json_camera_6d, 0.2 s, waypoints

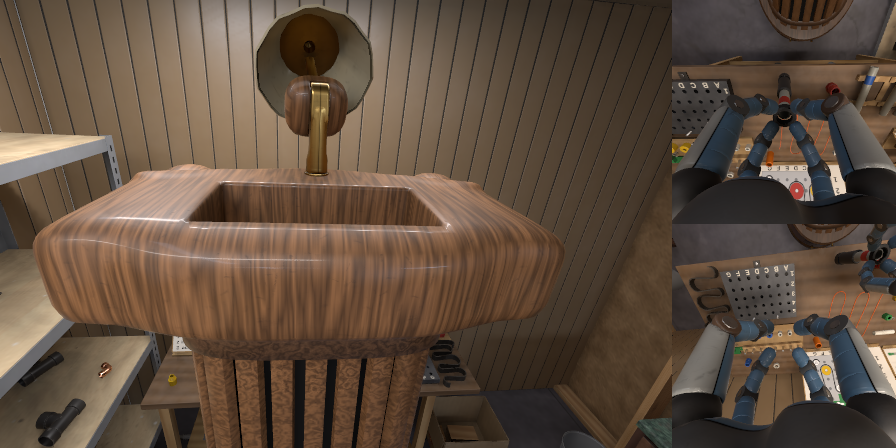R 229 310 1272, -6 92 39, -70 -31 64, 46, tips 0 -33 179, 32 0 179, 0 32 179, -32 0 179. L 20 481 1220, -5 92 39, -65 26 -72, 31, tips 0 26 179, 25 0 178, 0 -24 178, -25 0 178. Base. Camera 1127, 5 -92 -39
{"right": {"position": [0.229, 0.310, 1.272], "rotation": [-0.710, 0.238, -0.663, -0.702, -0.314, 0.639], "gripper": 0.046, "thumb": [0.000, -0.033, 0.179], "index": [0.032, 0.000, 0.179], "middle": [0.000, 0.032, 0.179], "ring": [-0.032, 0.000, 0.179]}, "left": {"position": [0.020, 0.481, 1.220], "rotation": [0.762, 0.285, -0.581, -0.646, 0.264, -0.717], "gripper": 0.031, "thumb": [0.000, 0.026, 0.179], "index": [0.025, 0.000, 0.178], "middle": [0.000, -0.024, 0.178], "ring": [-0.025, 0.000, 0.178]}, "base": [0.000, 0.000, 0.000]}

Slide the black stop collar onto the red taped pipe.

{"right": {"position": [0.229, 0.310, 1.272], "rotation": [-0.710, 0.237, -0.664, -0.702, -0.314, 0.639], "gripper": 0.046, "thumb": [0.000, -0.034, 0.179], "index": [0.033, 0.000, 0.179], "middle": [0.000, 0.033, 0.179], "ring": [-0.033, 0.000, 0.179]}, "left": {"position": [0.019, 0.486, 1.222], "rotation": [0.762, 0.286, -0.581, -0.645, 0.265, -0.717], "gripper": 0.016, "thumb": [0.000, 0.021, 0.176], "index": [0.018, 0.000, 0.175], "middle": [0.000, -0.017, 0.175], "ring": [-0.018, 0.000, 0.175]}, "base": [0.000, 0.000, 0.000]}
